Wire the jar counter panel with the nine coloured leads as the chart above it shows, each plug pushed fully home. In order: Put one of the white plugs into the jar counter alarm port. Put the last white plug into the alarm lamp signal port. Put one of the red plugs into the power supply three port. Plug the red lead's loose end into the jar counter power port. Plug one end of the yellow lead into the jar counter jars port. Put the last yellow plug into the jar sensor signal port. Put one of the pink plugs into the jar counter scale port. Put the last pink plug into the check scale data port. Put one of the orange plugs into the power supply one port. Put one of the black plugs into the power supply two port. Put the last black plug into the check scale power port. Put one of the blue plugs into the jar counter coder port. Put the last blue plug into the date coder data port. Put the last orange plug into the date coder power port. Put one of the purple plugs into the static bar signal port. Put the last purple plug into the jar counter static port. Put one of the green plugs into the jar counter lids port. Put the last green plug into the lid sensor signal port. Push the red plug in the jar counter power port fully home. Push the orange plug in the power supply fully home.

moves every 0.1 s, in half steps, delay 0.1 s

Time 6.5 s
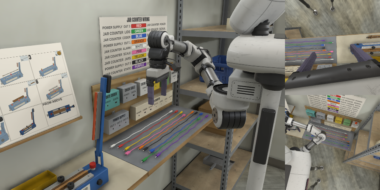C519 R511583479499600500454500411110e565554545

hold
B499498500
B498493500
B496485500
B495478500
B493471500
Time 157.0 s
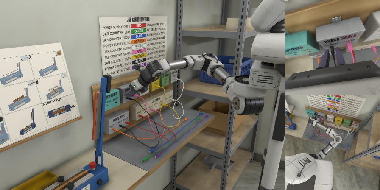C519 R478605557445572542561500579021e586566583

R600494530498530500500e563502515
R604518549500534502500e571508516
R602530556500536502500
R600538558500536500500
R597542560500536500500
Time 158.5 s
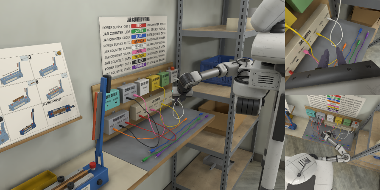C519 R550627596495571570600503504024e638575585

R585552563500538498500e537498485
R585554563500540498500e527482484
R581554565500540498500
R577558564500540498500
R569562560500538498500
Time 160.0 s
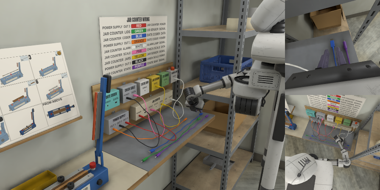C519 R587657626540571558582500443024e649586583

R527516536500504500500
R527522540500504500500
R523526532
R513528519
R505520506
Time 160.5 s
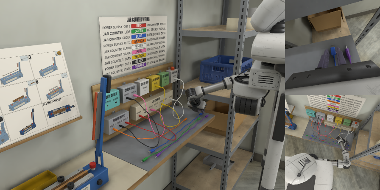C519 R593661634542571557581500441024e651588582

hold
R500502500
hold
R500500500500502500476
hold
hold
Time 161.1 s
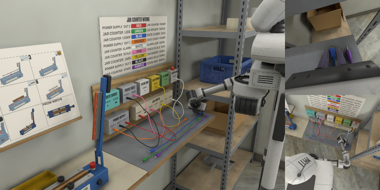C519 R594664635542571557580500440024e651590582

hold
hold
hold
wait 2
R494486496500492500500
R489468487500484500500
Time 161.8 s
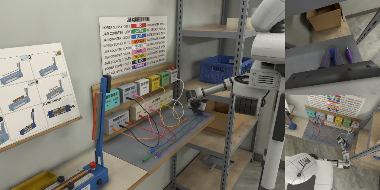C519 R594664635542571557580500440015e651590582

R480446476500476500500
R471436468500472500500
R455432460500466500500
R446436453500462500500
R438446449500462500500
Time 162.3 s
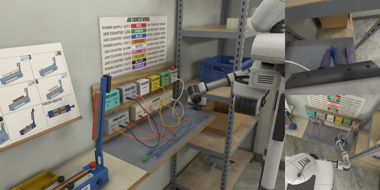C519 R586649627527571565592500462015e655578578

R434456447500462500500e494464496
R428466446500462500500e486472501
R424476444500462500500e479480506
R420484441498462500500e475492512
R420490441498462500500e469492514
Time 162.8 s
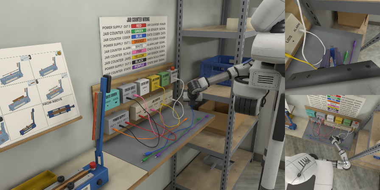C519 R568640613504570571600500495015e651572579

R418494441500462502500e465496515
R416496441500462502500
R414498443500460502500
R416500445500460500500
R416500447500462500500
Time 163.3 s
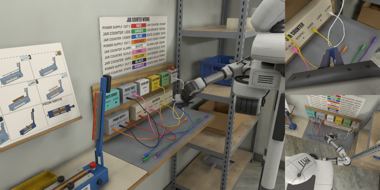C519 R549638600482571569597500525015e643572582

R416500449500462500500e453502516
R413502455500462500500e451500514
R413504461500462502500e453504512
R410508471498462502500
R409512481498462502500
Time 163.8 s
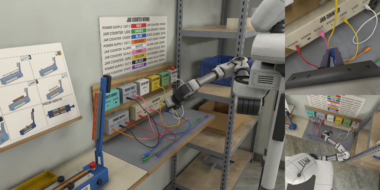C519 R527639588461571559583499556015e630573586

R414516497500464500500
R425518510500468500500
R445516516500474502500e488510505
R467510515500482502500
R485504511
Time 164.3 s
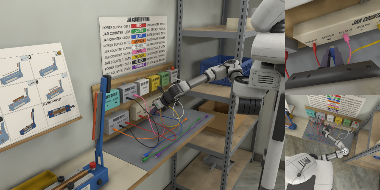C519 R507643587446571545563500577015e621577589

hold
R500502502500500500500
hold
R500500502
R491500507500498500500
R483500513
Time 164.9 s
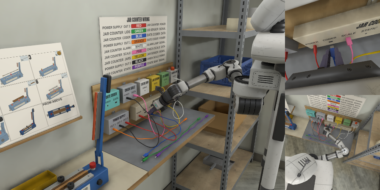C519 R505643588444571543560500580015e621577589

R481500513500498500500
R485500509
R489500507
R492500505
R494500505
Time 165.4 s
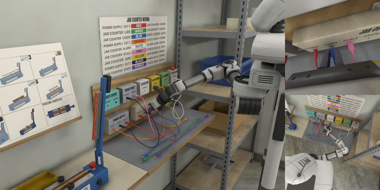C519 R501643591443571542559500581015e618578589

hold
hold
R496500504499496508500
R496502506499496514500
R496502504507502507500
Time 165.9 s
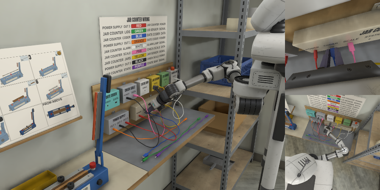C519 R501644591440569540558503582015e621580590

R496500504515508491500
R496498504507508483500
R496498504493504483500
R498498504484496495500e506484496
R498498506483490507500
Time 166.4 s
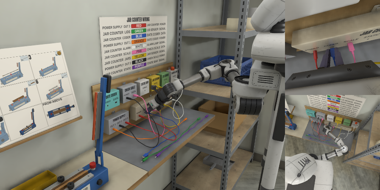C519 R500643591448574541560498580015e615576589

R498500504495494512500
R498502504509502509500
R498502502512504505500
hold
hold
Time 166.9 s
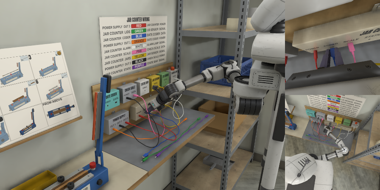C519 R500643591443571542559500581015e618578589

R494500505
R491500507
R487500511
R485500513
hold
hold
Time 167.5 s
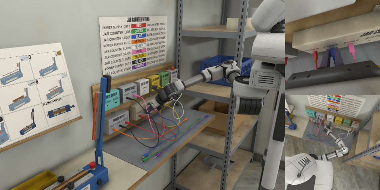C519 R499643592443571541559500581015e617578590

R496500504
R500500500
R502500500
hold
hold
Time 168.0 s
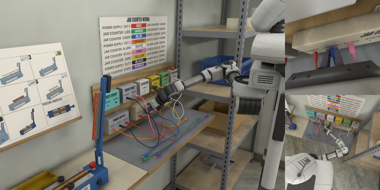C519 R499643592443570542559500581015e618579590

R500500500500500498510
R500500500500500498509
hold
hold
R506492496
R515478489500498500500
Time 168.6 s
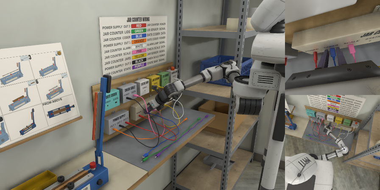C519 R499643592443571542559500581024e617579590

R526462474500490500500e533464489
R536454455500478500500e553458484
R541456439500470500504e562456479
R538464427500464502500e564466479
R533476418500462500500
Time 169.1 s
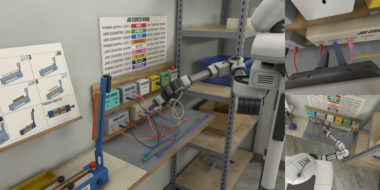C519 R507634582437571533546499589024e630569585

R529484414500460500500e545500488
R525492412500460500500e539520495
R521496411500460502500e529514494
R515502409500462500500
R511508409500462500500
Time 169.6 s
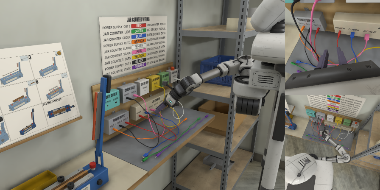C519 R514631560430570510513499599028e638569583

R505514410498460500500
R501520412498460500500
R495526415500462500500e461498511
R491532417500462500500e451502514
R486538423500462500500
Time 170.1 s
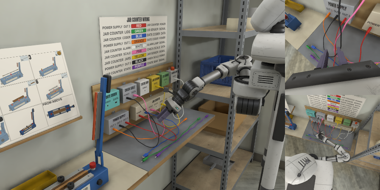C519 R514635539430570488482499598028e634570585

R482542428498462500500
R477548434498462500500
R473552438498462500500
R472554446500462498500e409498503
R474552454500466498500e414496499
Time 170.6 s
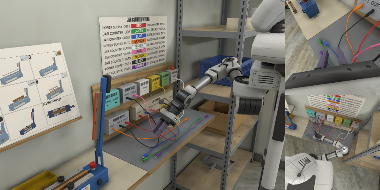C519 R509646521438570465450499587028e616574589

R479544466500472500500e432504497
R486534477498480500500e454514498
R491520487500486500500
R496508494
hold
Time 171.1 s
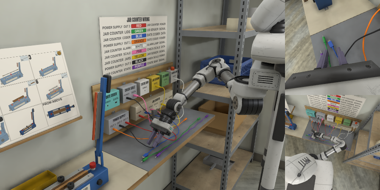C519 R504656513448571452432500574028e601575588

hold
R500500502
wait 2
R496502496500496500495
R491504489500488500500
R485508483500480500500
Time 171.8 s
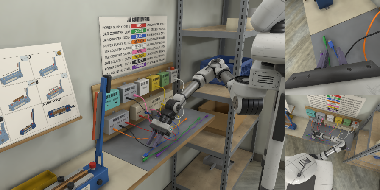C519 R504657513449571451430500572028e599577589

R482510478500474500500
R480512476500472500500
R480514476498472500500
R482518478498478500500
R487520483500486500500
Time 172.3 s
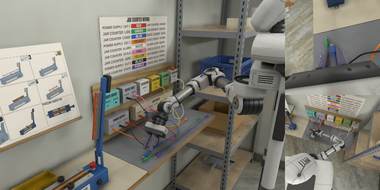C519 R499660507462571440416500554023e593593589

R493520489
R496520496
R498512498
hold
R500504500500500500500
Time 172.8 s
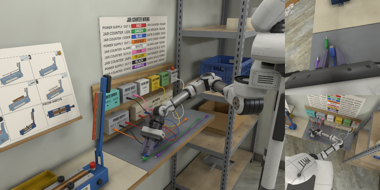C519 R497664505464571439414500551023e590596589

R500504500500500500477
hold
hold
hold
hold
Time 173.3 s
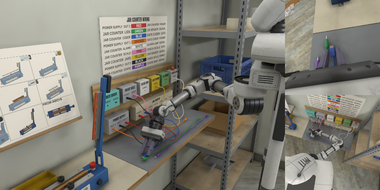C519 R497664505464571439414500551015e590596589

hold
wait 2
R502492504502506500500
R503482508502516500500
R505466514502526500500
R504454520500534500500e515390491
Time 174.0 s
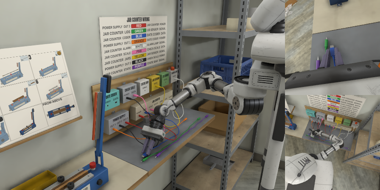C519 R498662506460571442418500557015e591588589

R502442524500538500500e517380483
R500438524500538500500e525420486
R496436520498538500500e538478501
R490436521498542500500e539508509
R486436523498542502500
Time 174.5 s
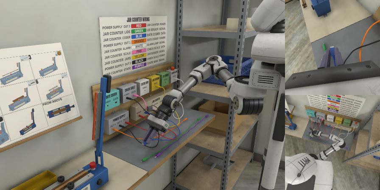C519 R498648511445571456437500578015e597571587

R482438521500542500500
R480438520500542500500
R478438520500542500500
R474440522500540500500
R472442522500540500500
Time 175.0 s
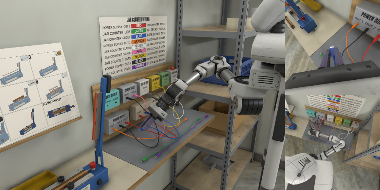C519 R493630518432571481473500596015e599569587

R470442524500542500500e465492491
R468444525502542500500e458498493
R466448527502540500500
R464450529502540500500e451486482
R462454529500540502500e445498482
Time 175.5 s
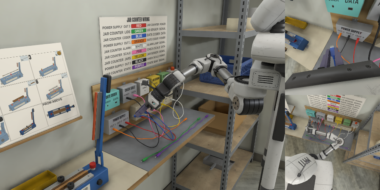C519 R485616524429571507509500600015e589566584

R459462533500542500500e443494479
R455470536500542500500e440492475
R453476536502540500500e436510477
R453488536502538502500e438516477
R455498534502536500500
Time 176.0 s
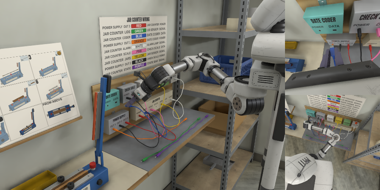C519 R475608532435570529540500591015e577567579

R464502527502528500500
R476502518500518500500
R489504511500508502500
hold
hold
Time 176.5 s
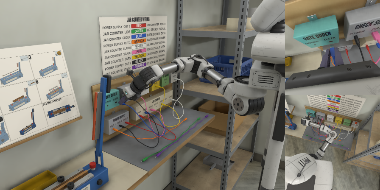C519 R467608538442570542559500581015e568567575

R500500498
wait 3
R498500500
hold
hold
R500500500500502500500
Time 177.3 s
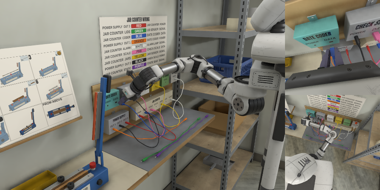C519 R467608538442570542559500581015e567567575

hold
R496500502
R489500507
R485500511500502500500
R485500511
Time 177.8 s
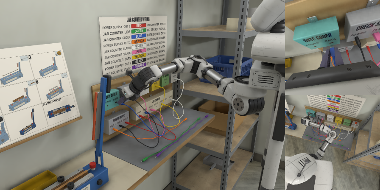C519 R466608539442570543560500580015e567567575

R487500509
R489500507
R494500505
hold
hold
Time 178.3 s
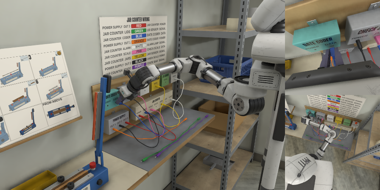C519 R464608540443570543560500580015e566568574

R496500504499496508500
R496502504499496514500
R494502504507502507500
R494500504515508493500
R494498502507508483500
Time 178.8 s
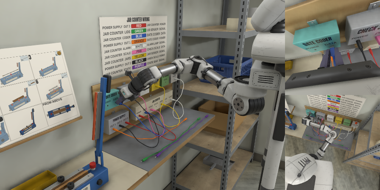C519 R464609541441567545560500580015e567569575

R494496502493502483500
R496498504484494495500
R496498506483490509500
R496500504495494514500
R496502502509502509500
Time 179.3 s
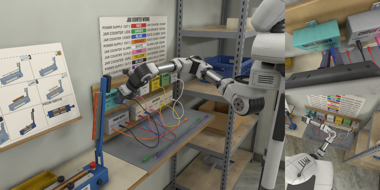C519 R464608541443573538559503581015e567569575

R496500502512504505500
R496500502
hold
hold
R492500505
R489500507
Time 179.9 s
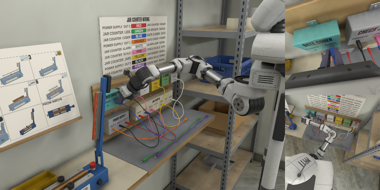C519 R463608541443570543560500580015e566568574

R485500509
R483500511502500502500
R485500511
hold
R496500504
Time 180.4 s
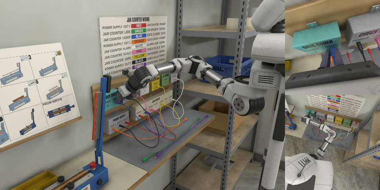C519 R462608541444571543560500580015e565568574

R500500500
hold
hold
R500500500500500500510
R500500500500500500509
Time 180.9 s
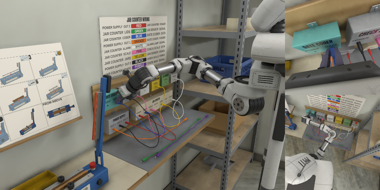C519 R462608541443570543560500580015e565568574

hold
hold
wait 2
R502498498
R511484493
R527472488500502500500
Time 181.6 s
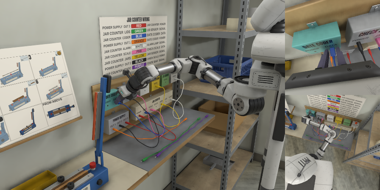C519 R463608541443570543560500580024e566568574

R555464492498506502500
R580470504496512502500
R596488526496518502500
R601510542496524500500
R600528554496528500500
